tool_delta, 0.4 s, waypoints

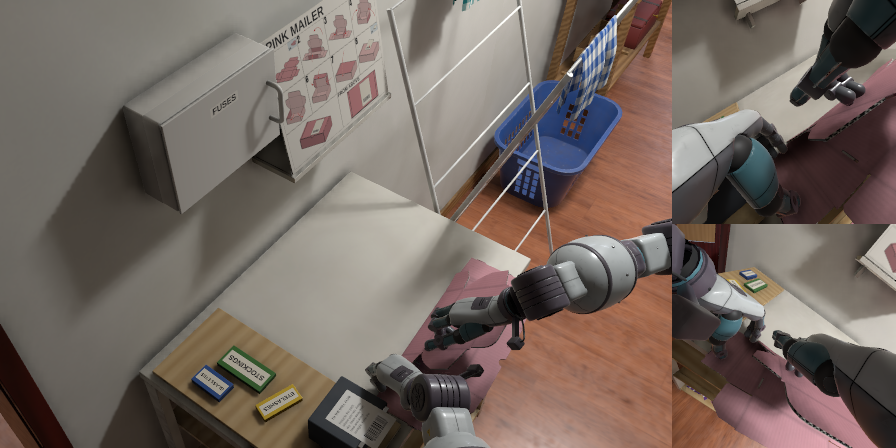R 280 1220 803, 8 99 -5, -83 10 54, 0, tips 84 118 98, 33 101 130, 7 106 137. L 140 1290 737, 8 99 12, 66 3 -75, 67, tips 21 -14 153, 30 -101 155, 5 -102 154. Base. Camera 2094, 0 73 69, 100 0 0

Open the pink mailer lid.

R503540534512500500500t500500500i501500500m499499500 L497501515502501500502t501502500i500500500m499499501 B500500500
